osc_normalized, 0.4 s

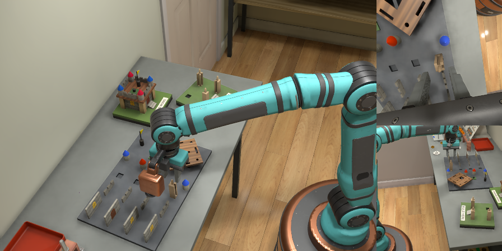R 695 151 118, 0 1 -100, -94 33 0, 35. Camera 491 995 1214, 11 -69 -71, -99 -12 -4

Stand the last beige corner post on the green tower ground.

[-0.009, -0.004, -0.224, 0.000, 0.000, 0.000, 0.36]
